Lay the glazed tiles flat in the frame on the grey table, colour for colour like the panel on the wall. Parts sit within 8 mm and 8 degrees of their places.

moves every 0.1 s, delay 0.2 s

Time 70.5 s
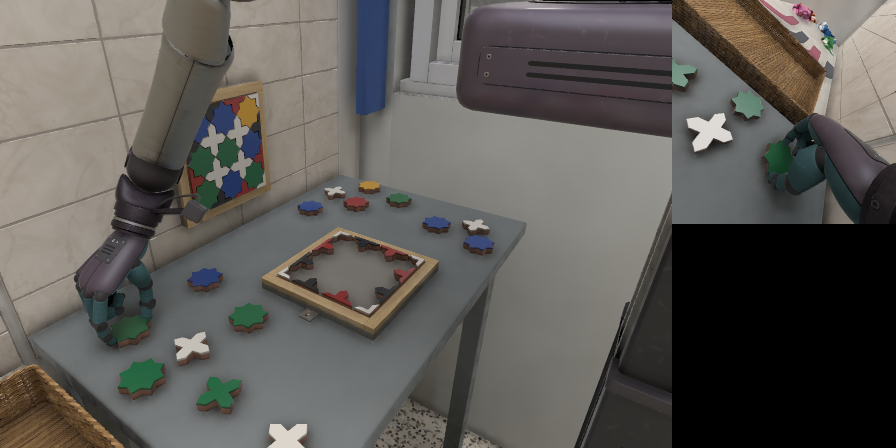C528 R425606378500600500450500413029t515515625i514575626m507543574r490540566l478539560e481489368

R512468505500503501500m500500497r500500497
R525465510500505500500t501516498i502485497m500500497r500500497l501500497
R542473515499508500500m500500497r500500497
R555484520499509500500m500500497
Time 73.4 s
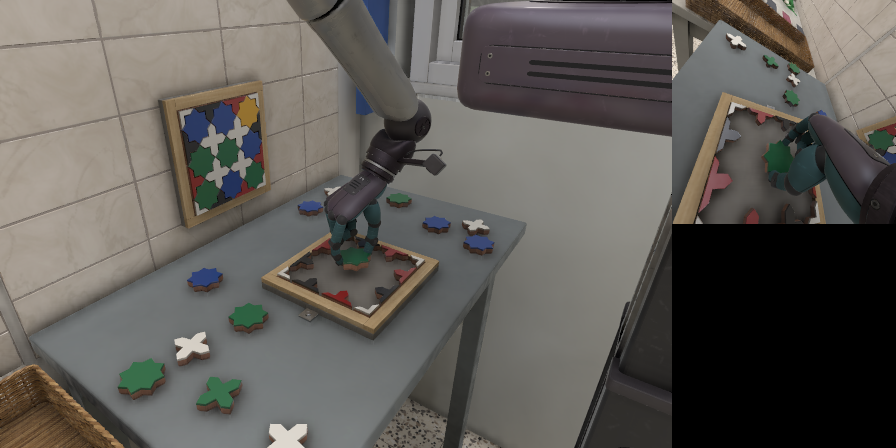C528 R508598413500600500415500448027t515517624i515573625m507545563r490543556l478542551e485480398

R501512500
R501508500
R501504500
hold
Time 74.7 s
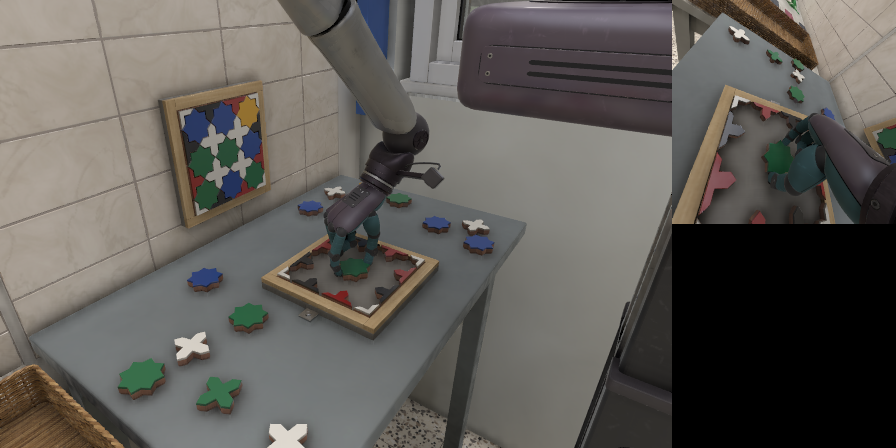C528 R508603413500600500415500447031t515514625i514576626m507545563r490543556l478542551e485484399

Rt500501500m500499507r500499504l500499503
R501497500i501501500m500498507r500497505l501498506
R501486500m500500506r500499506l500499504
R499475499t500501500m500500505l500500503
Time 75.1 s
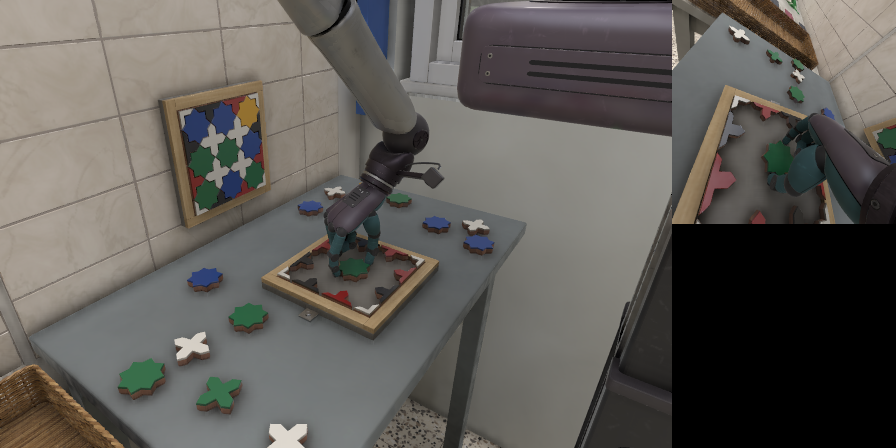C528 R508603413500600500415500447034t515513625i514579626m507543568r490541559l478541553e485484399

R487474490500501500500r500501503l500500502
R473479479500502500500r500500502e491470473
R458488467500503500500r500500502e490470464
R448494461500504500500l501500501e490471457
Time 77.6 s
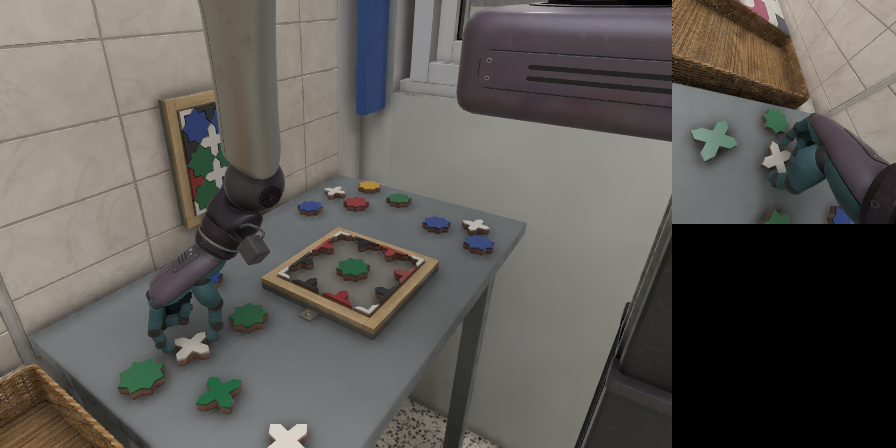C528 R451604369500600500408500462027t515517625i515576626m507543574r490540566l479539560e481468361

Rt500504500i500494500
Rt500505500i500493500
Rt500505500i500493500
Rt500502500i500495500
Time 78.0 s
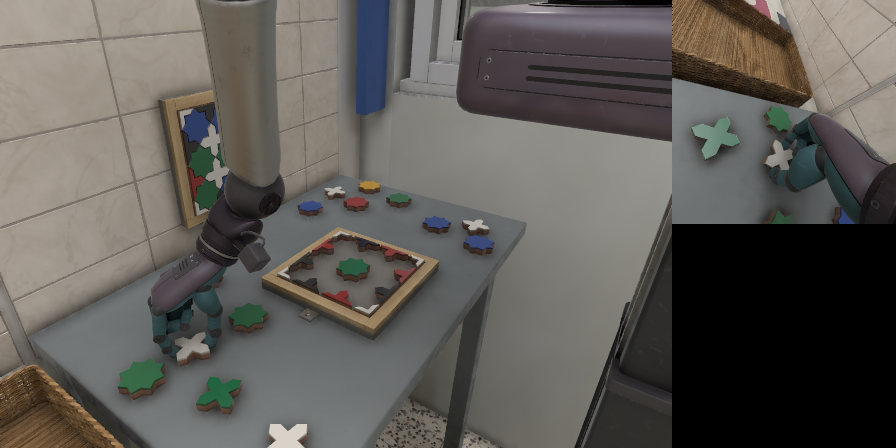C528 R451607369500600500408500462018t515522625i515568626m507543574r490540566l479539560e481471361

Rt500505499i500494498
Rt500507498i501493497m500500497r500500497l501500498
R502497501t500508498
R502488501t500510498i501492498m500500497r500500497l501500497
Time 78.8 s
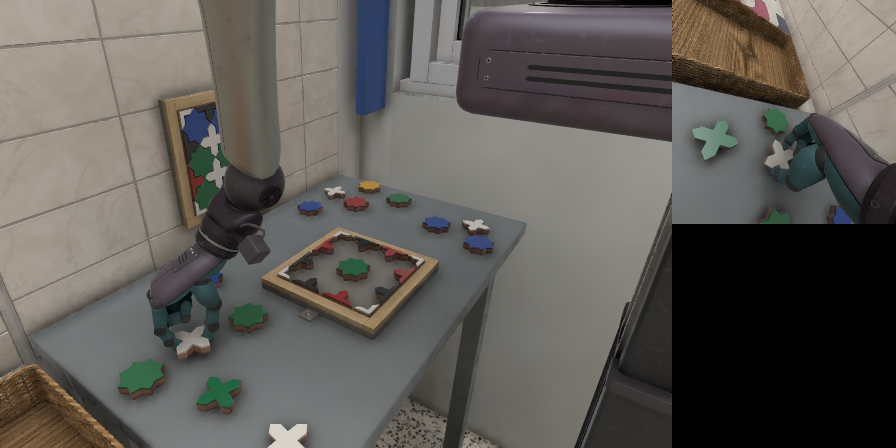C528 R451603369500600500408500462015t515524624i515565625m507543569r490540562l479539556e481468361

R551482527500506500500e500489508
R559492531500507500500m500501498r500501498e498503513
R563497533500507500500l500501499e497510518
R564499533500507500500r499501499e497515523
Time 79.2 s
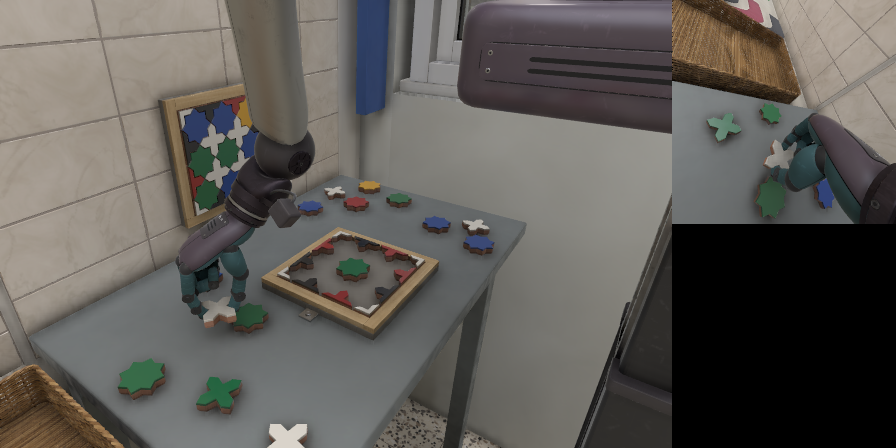C528 R462595375500600500406500467015t515524624i515565626m507543566r490541559l479540554e482460363

R565499534500507500500e497519526
R565500534500506500500e498524531
R565499534499506500500e499527534
R565499534499506500500
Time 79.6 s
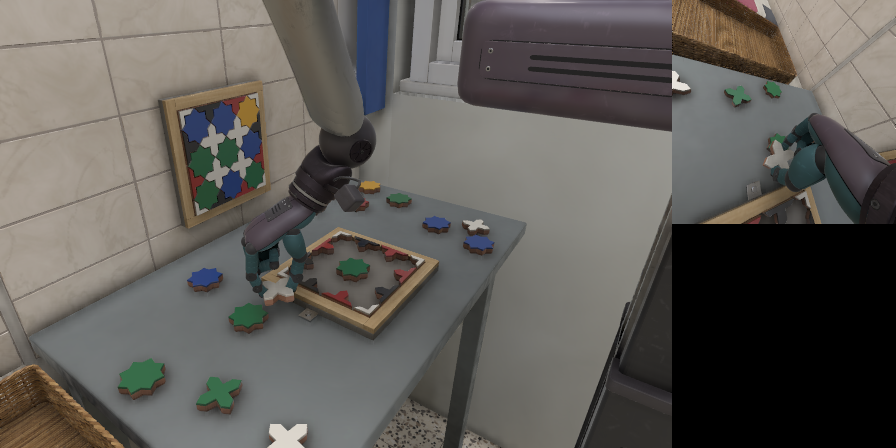C528 R482595386500600500403500474015t515524624i515565626m507544566r490542558l478541553e481464369

R563500533500507500500
R555506529500506500500
R545512522500505500500
R530511514
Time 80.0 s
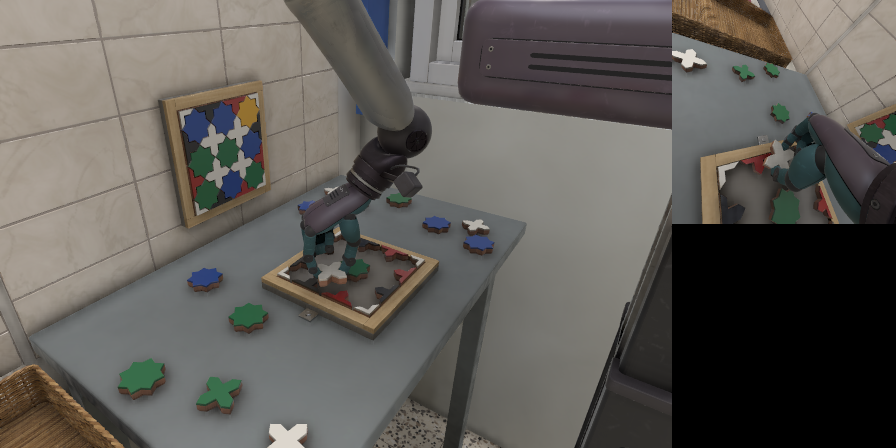C528 R501595397500600500402500481015t515524624i515565626m507544566r490542558l478541553e481473381

R516507507500502500500
hold
hold
hold
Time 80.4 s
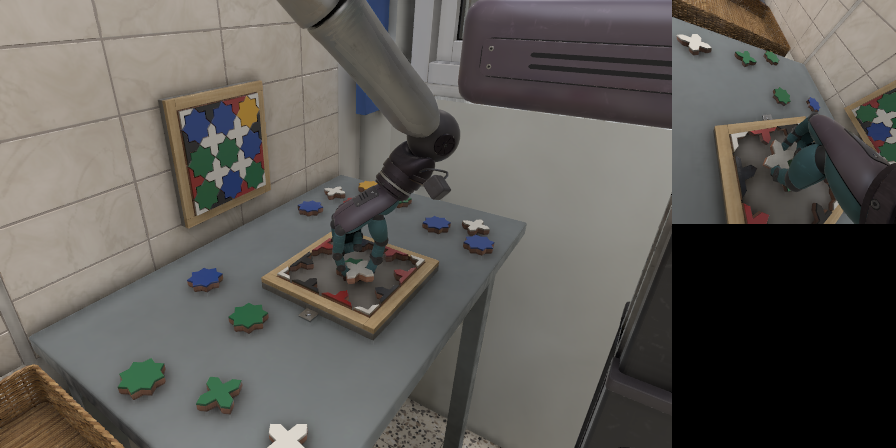C528 R510598402500600500401500484015t515524624i515565626m507544566r490542558l478541553e482482389

R501504500
R501509500
R501513500500501500500e501512499
R501514500
R501512500
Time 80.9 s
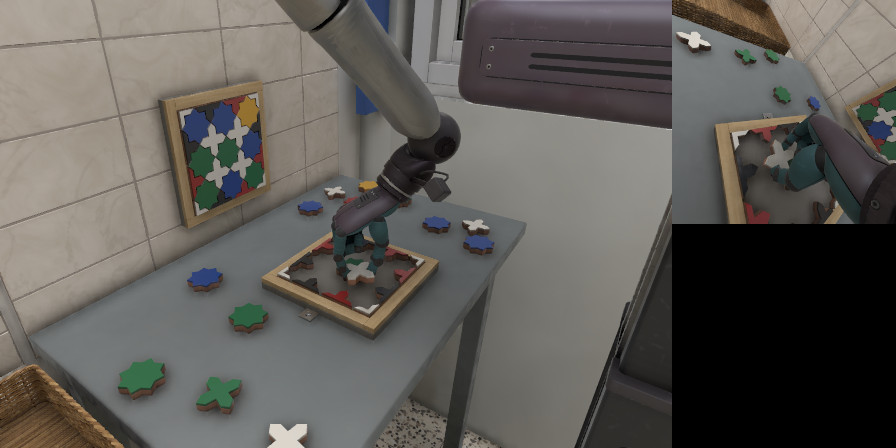C528 R510599402500600500401500484015t515524624i515565626m507544566r490542558l478541553e483483390

R501509500
hold
hold
hold
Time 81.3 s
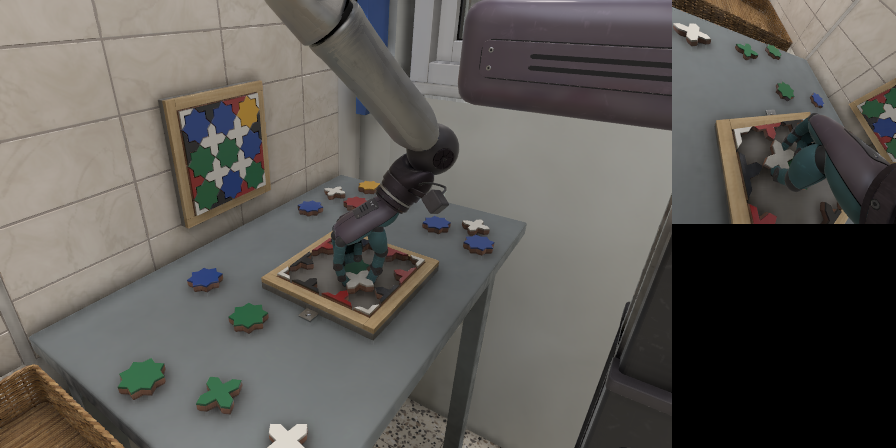C528 R510603402500600500401500485015t515524624i515565626m507544566r490542558l478541553e483486390

hold
R501500500
Re502496510
Re504492519
Re507489527
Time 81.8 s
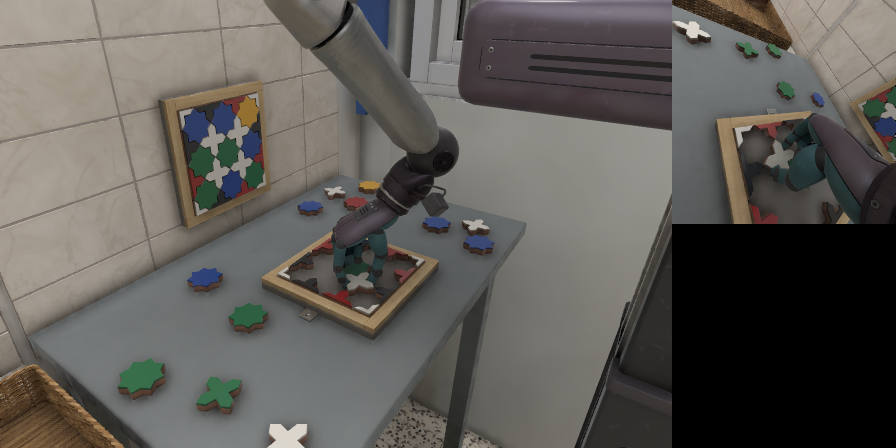C528 R510604402500600500401500485015t515524624i515565626m507544566r490542558l478541553e483487390

Rt501504499i501496499e507489526
Rt500499500i500499500
Rt500498500i500502500
Rt500496500i500504500
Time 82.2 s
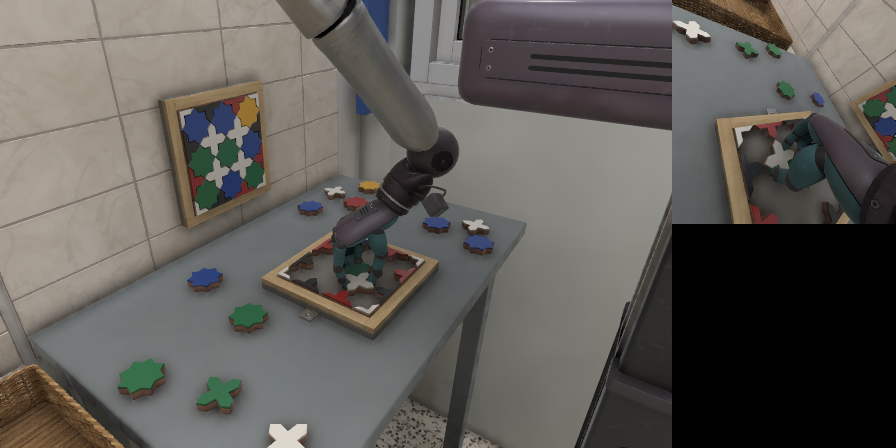C528 R510604402500600500401500485016t515524624i515565626m507544566r490542558l478541553e485484396

Rt500491500i500512500m500500502r500500502l500500502
R501499500t500493500m500499505r500499505l501498503
Rt500498500i500507500m499500506l501498503
Ri500501500m499500505r500499504l501499503
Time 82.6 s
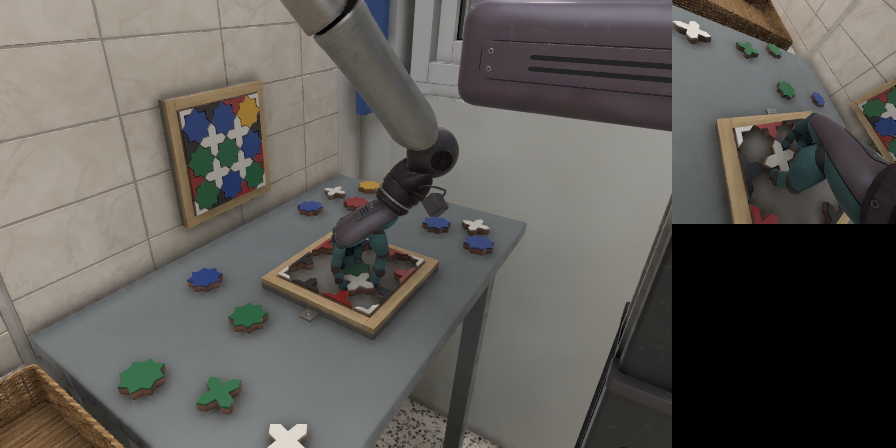C528 R510604402500600500401500485026t515517625i515573626m507544567r490542559l478541554e485484398

Rm499500504r500499503
Rr500500502l500500502
R501493500r500500502l500500502
R501480500
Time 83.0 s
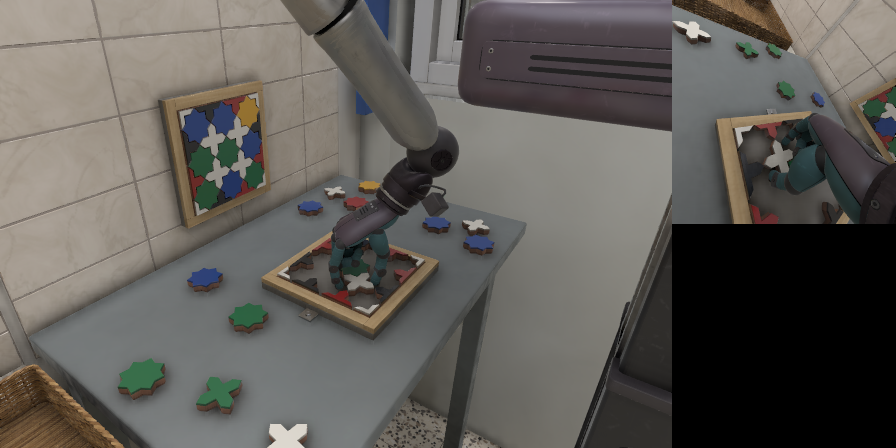C528 R510604402500600500401500485028t515517624i515577626m506544573r490540564l479539557e485483398

R499473493
R494473479500501500500
R489481463500502500500
R484489450500503500500
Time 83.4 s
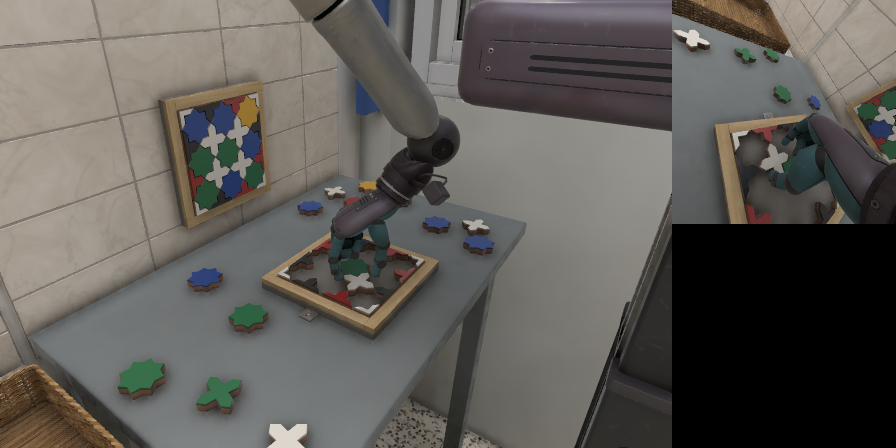C528 R509598401500600500401500485028t515517624i515577626m506543574r490540566l478539559e485479398

R482495442500504500500e490486461
R480497438500504500500e492489458
R481498437500504500500e493490455
R480499436500504500500
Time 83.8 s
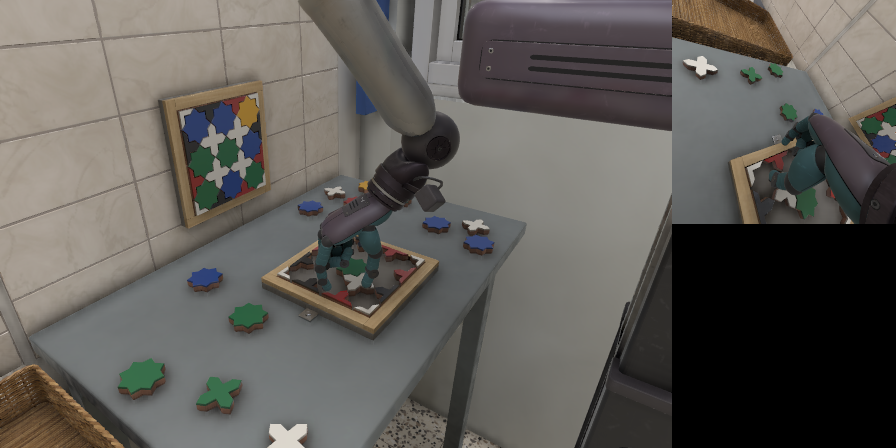C528 R504595386500600500401500489028t515517624i515577626m506543574r490540566l479539559e482473390

R481499436500504500500
R481499436499504500500
R480499436499504500500
R480499436499504500500
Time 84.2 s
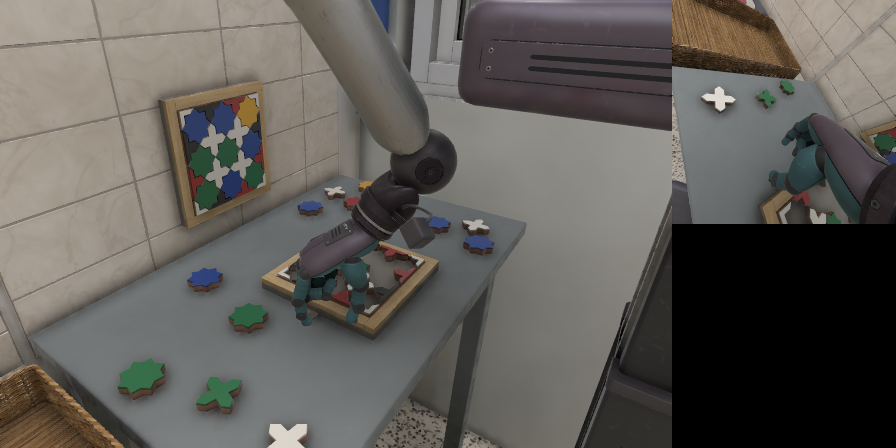C528 R498595366500600500400500493028t515517624i515577626m506543574r490540566l479539559e480469376

R480501436500504500500e505491449
R480504437500504500500e507494447
R483512444500504500500
R488521456
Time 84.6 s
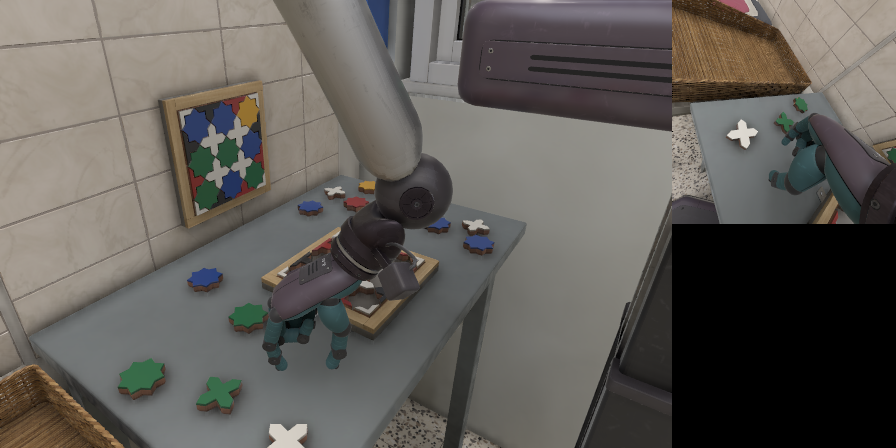C528 R492595346500600500400500497028t515517624i515577626m506543574r490540566l479539559e481466362

R493523472500503500500
R496517485
hold
hold
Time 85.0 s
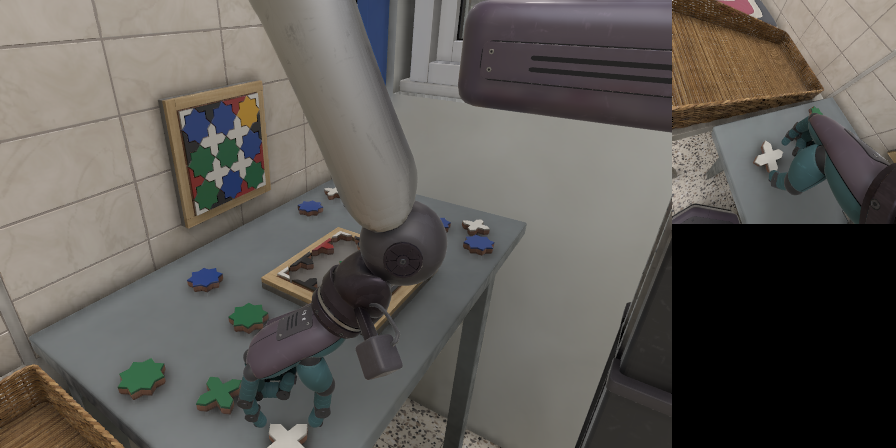C528 R488601333500600500400500501028t515517624i515577626m506543574r490540566l479539559e483469350

hold
hold
R502508500t500505500i500493500
R502515500
R502515501t500505500i500493500
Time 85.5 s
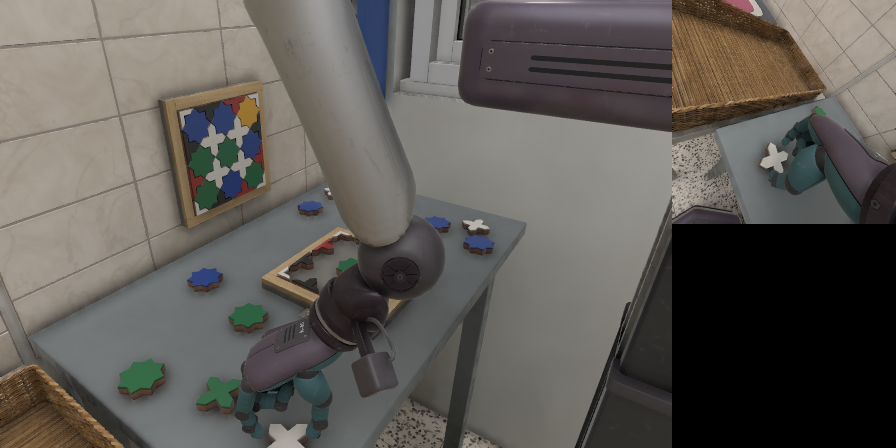C528 R487602332500600500400500502028t515517624i515577626m506543574r490540566l479539559e483471349

R501510501t500504500i500493500
Rt500504500i500493500
Rt500504500i500492500
R501500500t500501500i500496499
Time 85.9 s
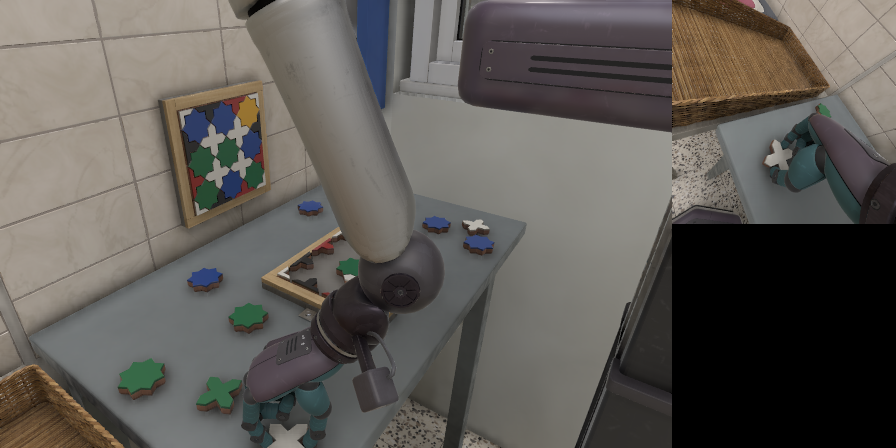C528 R488607332500600500400500502018t515523625i515569626m506543574r490540566l479539559e483475348

Rt501507498i501492497m500500499r500500499l500500499
Rt501513497i502487496m501500497r500500497l501500497
R501498500t501516496i502485496
R501488500i502486496m500500497r500500497l501501497
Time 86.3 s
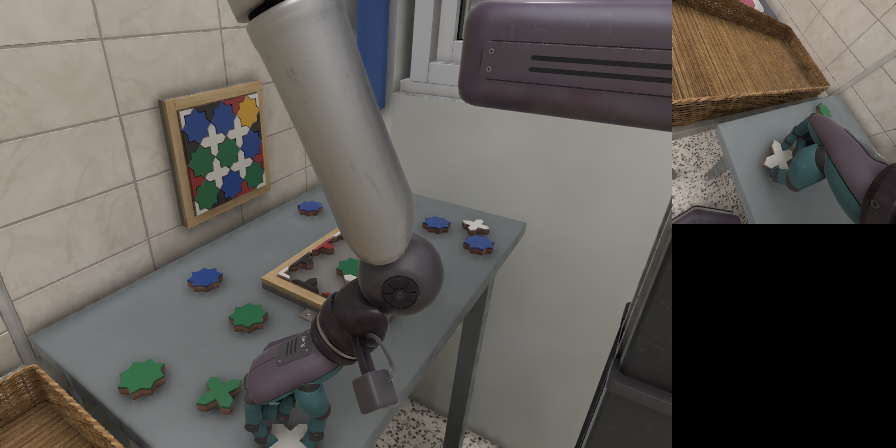C528 R487607332500600500400500502015t515524624i515564625m506544573r490540566l478539559e483475348

R502477502t501516496i502486495m500500497r500500497l501501498
R504467512500499500500m500500497l500501498
R507464526500498500500m500500497r500500497l500500498
R511472544500497500500
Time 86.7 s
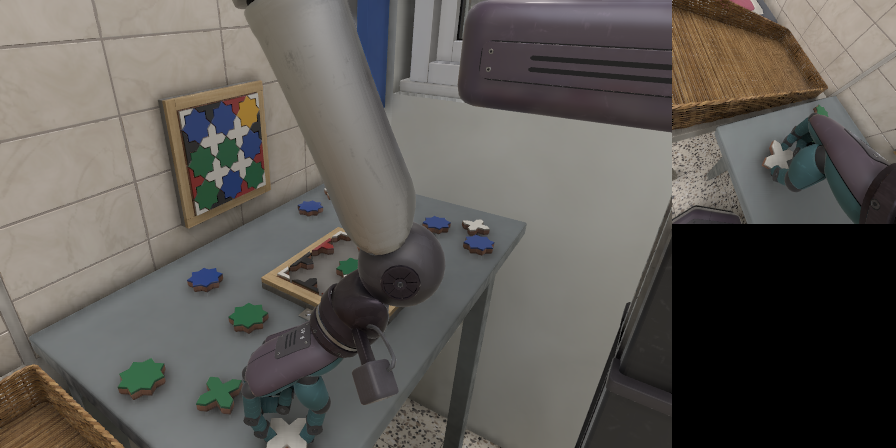C528 R488603332500600500400500502014t515525624i515564625m507544569r490540562l479540555e483473348

R514483558500496500500m500500497r500501497l500501498
R517493567500496500500
R518497571500496500500m500500497r500501498l500501498
R519499572499497500500
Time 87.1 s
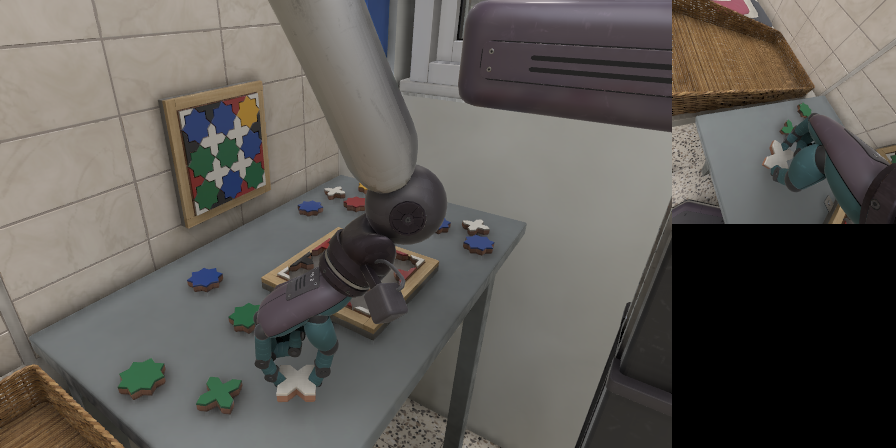C528 R490595345500600500400500498014t515525624i515564625m507544566r490541559l478541553e482465356

R519499573500497500500m500501498r500501498l500501499
R519500573500497500500
R519499573500496500500e505507549
R519500572500496500500e507507548
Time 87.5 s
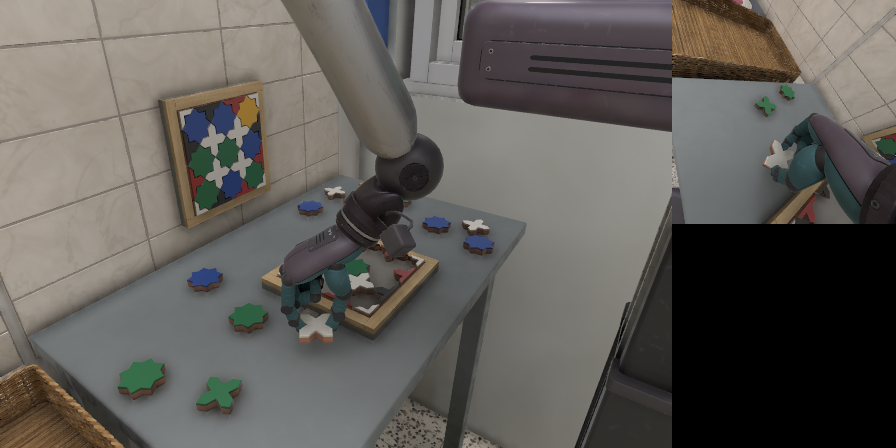C528 R495595368500600500400500494014t515525624i515564625m507544563r490542557l478542551e481467372

R519500572500496500500e509507547
R519500573500497500500e511506547
R519499573500497500500e514506547
R519499573500497500500e515505545
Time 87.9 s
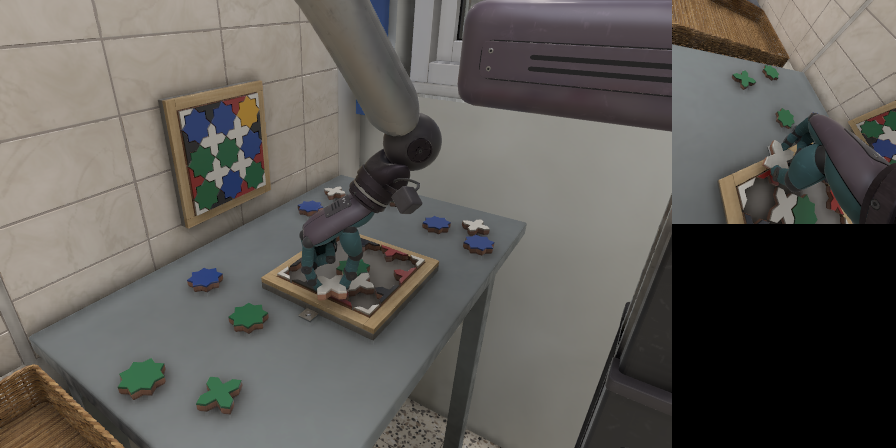C528 R499595391500600500400500490014t515525624i515564625m507545563r490542556l478542551e482469388

R519500571500496500500e516507542
R517506563e515513536
R514512550500497500500
R509511532
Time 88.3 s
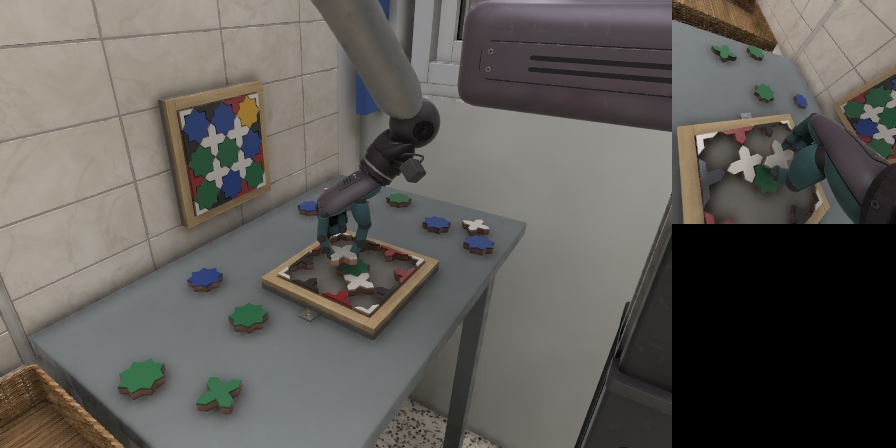C528 R504595413500600500401500487014t515525624i515564625m507545563r490542556l478542551e486471402

hold
hold
hold
hold
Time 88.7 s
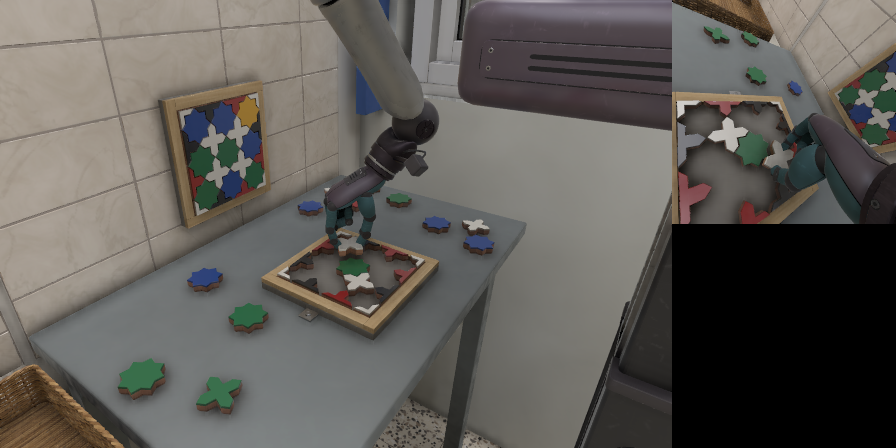C528 R506598424500600499401500485014t515525624i515564625m507545563r490542556l478542551e489475410

R501504501
R501508501
R501512500
R501514500
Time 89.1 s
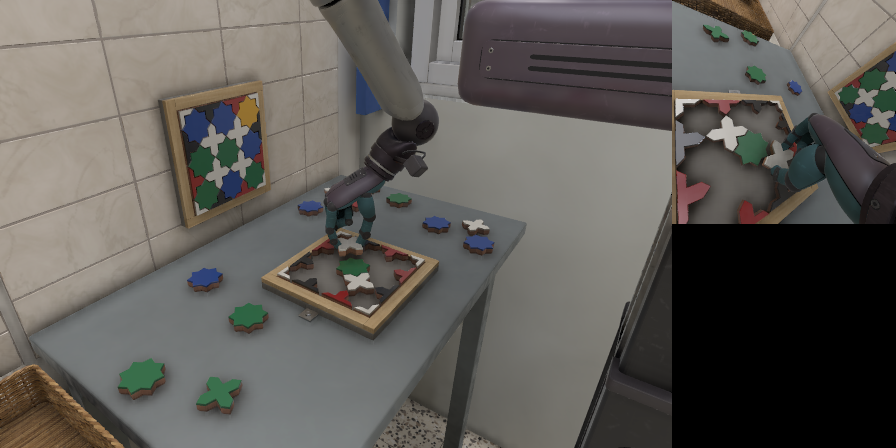C528 R506599424500600500401500485014t515525624i515564625m507545563r490542556l478542551e489475410

R501512500
R501509500
hold
hold
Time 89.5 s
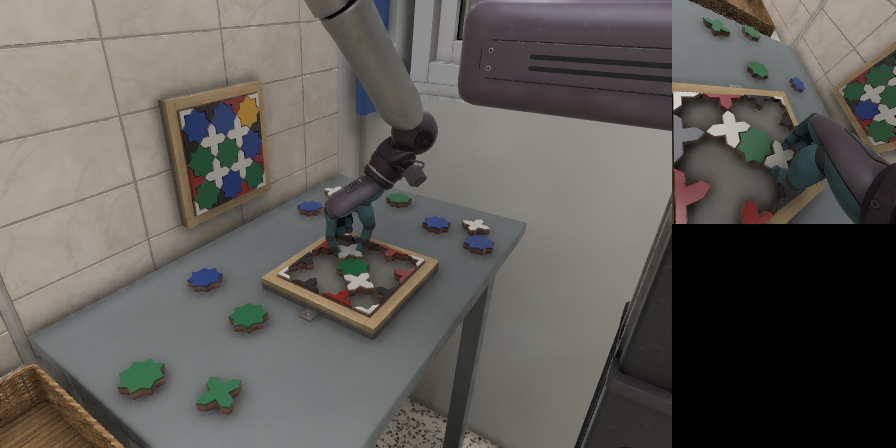C528 R506602424500600500401500485014t515525624i515564625m507545563r490542556l478542551e490479411

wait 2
Rt501512497i502489497r500501500
Rt500504499i500496499
Rt500499500i500501500r500499500
Rt500497500i500503500r500499500
